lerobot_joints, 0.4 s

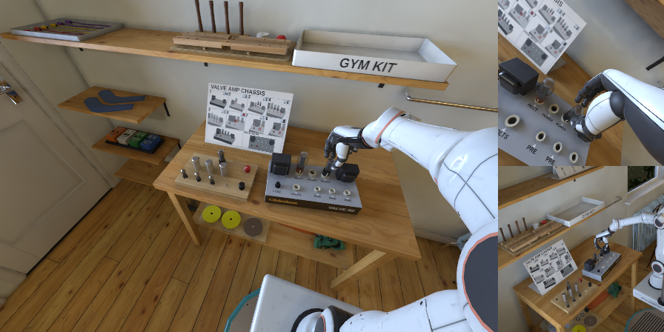R joints 3 -3 118 18 33 -45, 604 45 161, 4 3 -100, 96 26 5, 39, tips 21 36 177, 33 97 179, 9 97 178, -14 58 90, -31 56 81. Torso joints 434. Base. Head 19 47. Camera 17 182 680, 64 22 -73, 32 -95 0
{"j1.pos": 2.6, "j2.pos": -2.5, "j3.pos": 118.5, "j4.pos": 18.1, "j5.pos": 33.0, "j6.pos": -45.5, "grip.pos": 29, "thumb_x.pos": 21.1, "thumb_y.pos": 36.2, "thumb_z.pos": 176.8, "index_x.pos": 33.5, "index_y.pos": 96.7, "index_z.pos": 178.6, "middle_x.pos": 8.8, "middle_y.pos": 96.6, "middle_z.pos": 178.0, "ring_x.pos": -13.8, "ring_y.pos": 58.2, "ring_z.pos": 90.1, "little_x.pos": -31.0, "little_y.pos": 56.2, "little_z.pos": 80.6, "t1.pos": 433.8, "forward.pos": 0.0, "left.pos": 0.0, "turn_left.pos": 0.0, "pan.pos": 18.9, "tilt.pos": 47.2}

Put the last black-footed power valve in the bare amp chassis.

{"j1.pos": 1.7, "j2.pos": -5.2, "j3.pos": 115.8, "j4.pos": 15.0, "j5.pos": 37.5, "j6.pos": -44.2, "grip.pos": 30, "thumb_x.pos": 21.1, "thumb_y.pos": 35.3, "thumb_z.pos": 176.8, "index_x.pos": 33.5, "index_y.pos": 97.7, "index_z.pos": 178.6, "middle_x.pos": 8.9, "middle_y.pos": 97.3, "middle_z.pos": 178.1, "ring_x.pos": -13.8, "ring_y.pos": 57.0, "ring_z.pos": 93.2, "little_x.pos": -30.4, "little_y.pos": 56.1, "little_z.pos": 83.6, "t1.pos": 433.8, "forward.pos": 0.1, "left.pos": 0.0, "turn_left.pos": 0.0, "pan.pos": 18.8, "tilt.pos": 47.2}
